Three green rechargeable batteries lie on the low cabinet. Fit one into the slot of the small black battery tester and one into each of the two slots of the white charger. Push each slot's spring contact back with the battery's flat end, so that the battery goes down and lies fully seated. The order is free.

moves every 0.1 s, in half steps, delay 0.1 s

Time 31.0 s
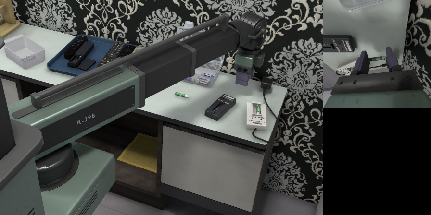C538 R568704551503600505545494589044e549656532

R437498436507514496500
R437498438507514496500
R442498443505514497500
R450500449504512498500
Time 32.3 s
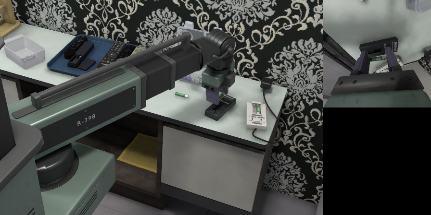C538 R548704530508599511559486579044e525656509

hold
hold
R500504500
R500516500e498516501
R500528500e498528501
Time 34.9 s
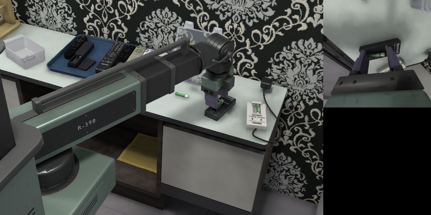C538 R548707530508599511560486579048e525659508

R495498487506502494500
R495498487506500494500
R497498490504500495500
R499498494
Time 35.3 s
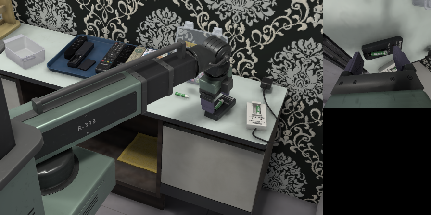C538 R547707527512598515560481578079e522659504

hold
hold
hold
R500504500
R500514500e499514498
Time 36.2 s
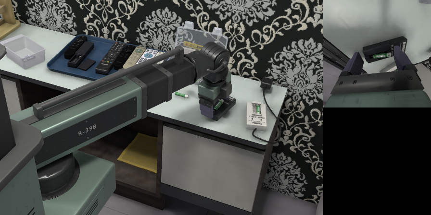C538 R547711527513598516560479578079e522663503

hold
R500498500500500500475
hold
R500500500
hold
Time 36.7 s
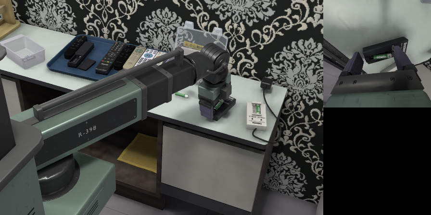C538 R547711527513598516560479578079e522663503

hold
hold
hold
hold
hold
R500500500500500500505
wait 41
R500502500499500503500
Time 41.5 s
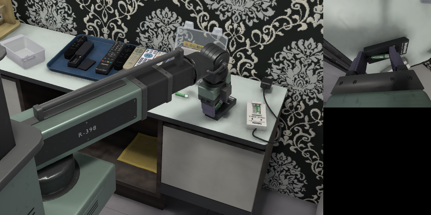C538 R547711527513598516560479578059e522663503

R500502500496500505510
R500502500496500502507
R500502500498500501500
hold
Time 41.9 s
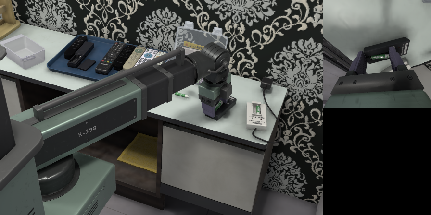C538 R547711527511598515560482578065e522663504

hold
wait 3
R501494502511500492500
R501490502519500485500
R491492487512500489500
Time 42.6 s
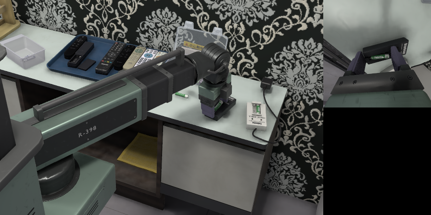C538 R547711527513598518560478577066e521663503

R479498473504500498500
R481504476492500506500
R491508487482500514500
R497510495477500517500
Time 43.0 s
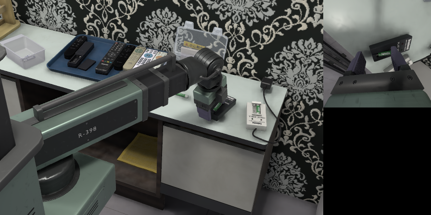C538 R544711522514597519559476577066e518663499

R498508496475500518500
R497506499482500514500
hold
R500504500
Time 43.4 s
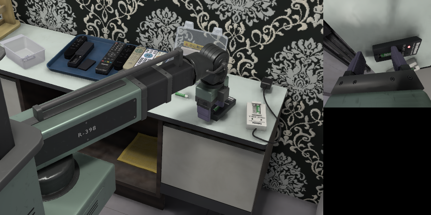C538 R543712522506600507561491579066e521663503

hold
R500502500
R500494500e508490507
R500478500e509476509
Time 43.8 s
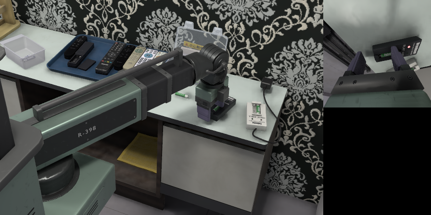C538 R543711522506600507561490579066e521663503

R500466500e508466507
R500470500e505468504
R500484500e504484503
hold
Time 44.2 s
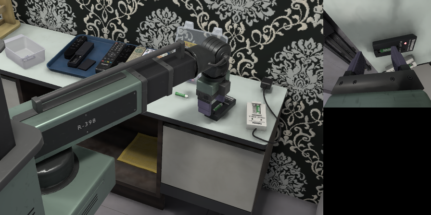C538 R543706522504600506561493579066e522657504

hold
R490500510498518501495
R480500522498538501500
R471500534499554503500
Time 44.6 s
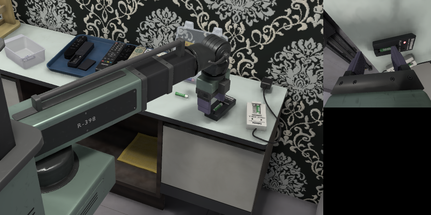C538 R543706523504600505565494575066e521657505

R463500540499566503500
R460500544497572504500
R460500544498572505500
R460500544500572504500
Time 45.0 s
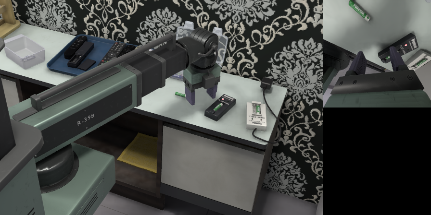C538 R534706532504600501595496530061e514657515

R459500542502572504500
R463500540502566504500
R469500535500560504500
R476500527499546503500
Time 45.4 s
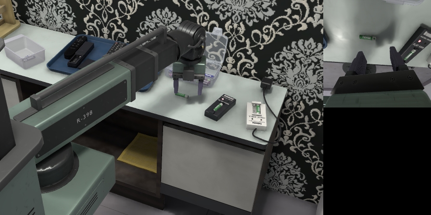C538 R525706542501600500598499478061e508657523

R483500518501530502500
R491500509501516502500
R497500504501506502500
hold
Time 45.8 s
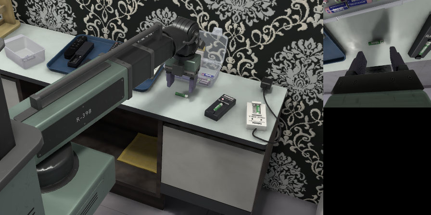C538 R522706545500600500591500458061e507657525

hold
R500504500
R500518500e498518501
R500534500e498534501
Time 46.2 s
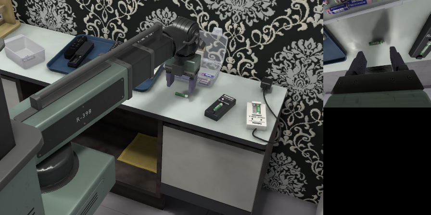C538 R522706545500600500591500458061e507657525

R500544500e498542501
R500542500e498542501
R500532500e498532501
R500514500
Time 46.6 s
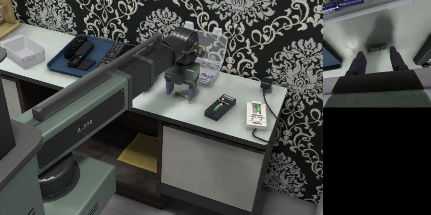C538 R522714545500600500591500458061e507666525

hold
hold
hold
hold
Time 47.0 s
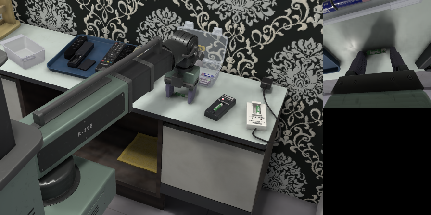C538 R522716545500600500591500458061e507667525

R500502500500500500480
hold
R500500500
hold
hold
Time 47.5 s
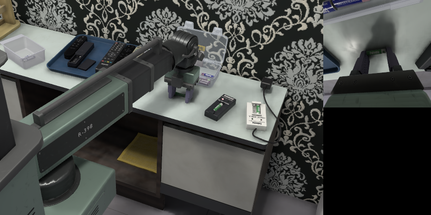C538 R522716545500600500591500458044e507668525

hold
hold
R500500500500500500495
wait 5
R500494500
R500480500e498480501
R500466500e498466501
R500456500e498460501
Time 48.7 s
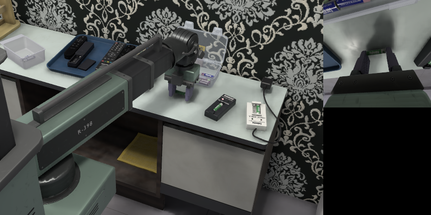C538 R522712545500600500591500458044e507664525

R500458500e498458501
R500468500e498468501
R500486500
hold
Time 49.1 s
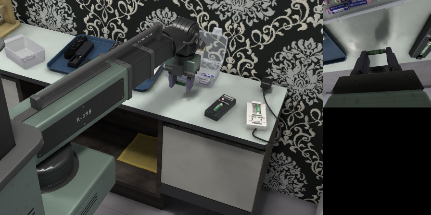C538 R522705545500600500591500458044e507657525

hold
hold
hold
R522500490499518498500
R550498478498536496500
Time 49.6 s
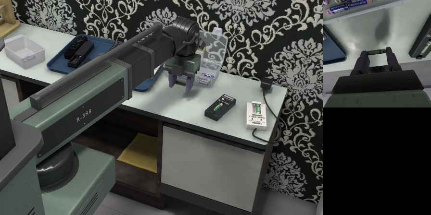C538 R522706545500600500590500457044e508657525

R573498468497552495500
R588500462494564494500
R595500458493568495500
R595500458493568495500
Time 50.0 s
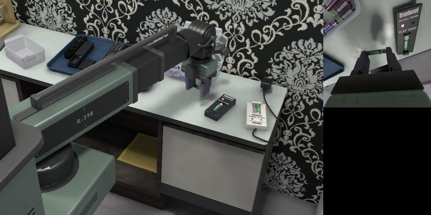C538 R540706538502600497564496423044e524657521

R597498457493570495500
R595498458491570496500
R588498462492564498500
R578498467495556498500
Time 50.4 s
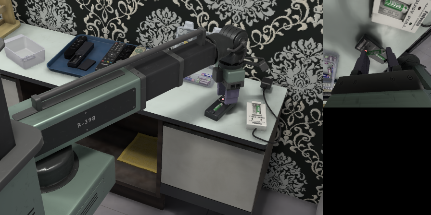C538 R561705528501599490516490402044e543657517

R559498475496542500500
R541498483496528500500
R522500490497516499500
R507500496
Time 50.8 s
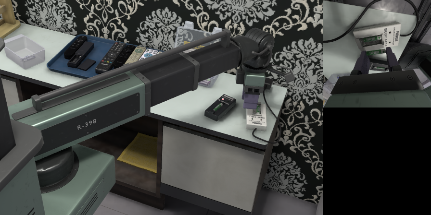C538 R572705524498599487488486402044e553657516

R502500499
R500500500500500500500
hold
hold
R501504502
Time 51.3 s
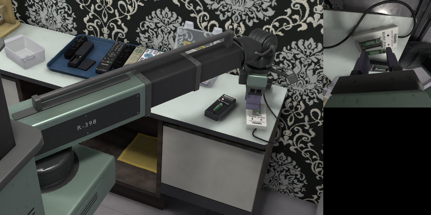C538 R573705523498599486485486402044e554657515

R501514502e501514502
R500524500e500524500
R500526500e500526500
R500514500
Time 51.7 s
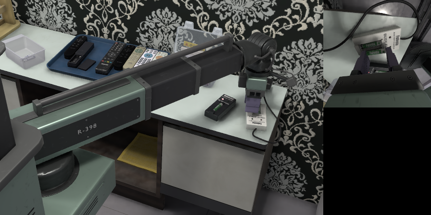C538 R573710523498599486485486402044e554661516

hold
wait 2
R500500500500500500510
R500500500500500500504
hold
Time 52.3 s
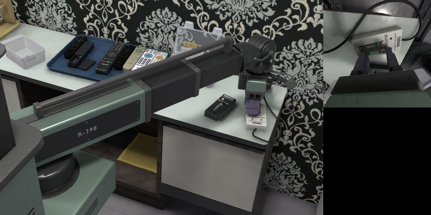C538 R573710523498599486485486402044e554661516

hold
hold
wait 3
R500498500
R500490500e500490500
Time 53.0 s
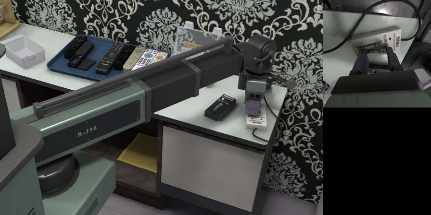C538 R573710523498599486485486402048e554661516

R500484500e500484500
R500486500e500486500
hold
hold
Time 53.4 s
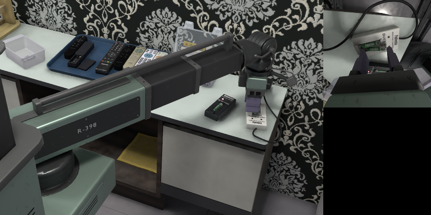C538 R573707523498599486485486402048e554659516

hold
R505500504497500499531
R511498508494500501500
R514498509492502502500
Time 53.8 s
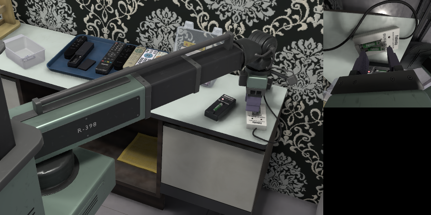C538 R574707524498599484485484402048e555659517

R515498510492502502500
R510498510494500501500
R506498506
hold
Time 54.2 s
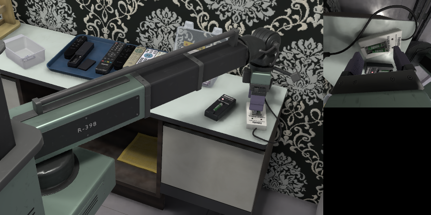C538 R576707526497598480485480403079e558659521

R502500499
hold
hold
R500502500
R500510500e500510500
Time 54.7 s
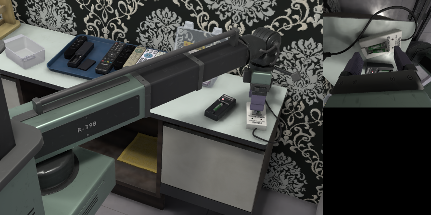C538 R577706526497598480485480403079e558659521

R500520500e500520500
R500524500e500526500
R500518500e500518500
hold
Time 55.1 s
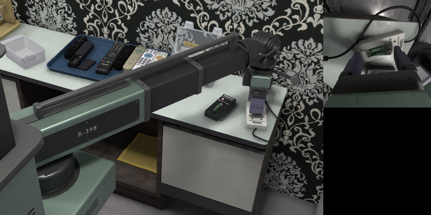C538 R577710526497598480485480403079e558662521

hold
R500498500500500500477
hold
hold
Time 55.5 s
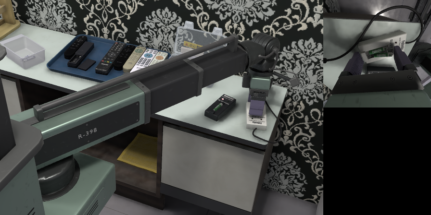C538 R577711526497598480485480403078e558663521

hold
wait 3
R500500500502500499507
R500502500506500499510
R500502500506500499506
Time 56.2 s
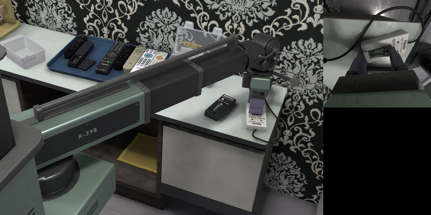C538 R577711526497598480485480403059e558663521

hold
hold
hold
hold
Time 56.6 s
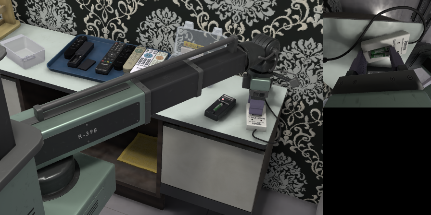C538 R577711526497598483485482403059e558663520

hold
hold
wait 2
R499496498488500502500
R497490499477500503500
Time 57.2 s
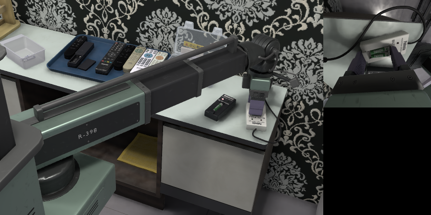C538 R577711526497598482485481403065e558663520

R501494515483500502500
R504498529496500502500
R505504527511500499500
R503508514520500496500
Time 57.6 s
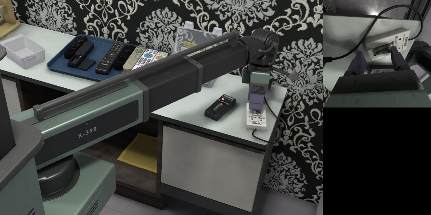C538 R577710530496597475485475404065e559663527

R500508504529500496500
R499508503534500495500
R501506502522500495500
hold
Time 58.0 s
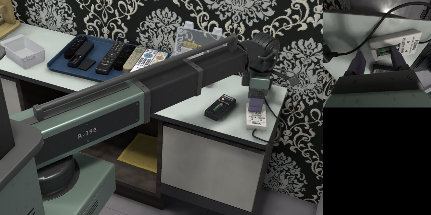C538 R577711531499600493485493401065e558663521

hold
hold
R501504502
R501494502e501490488
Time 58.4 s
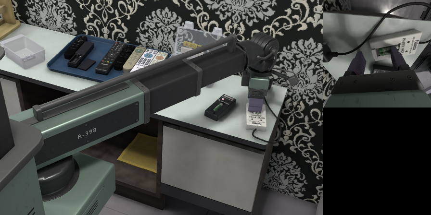C538 R577711531500600492485492401065e557663521

R500478500e500474487
R499458498e499462489
R500448500e502456495
R501444502503500501500e502454499
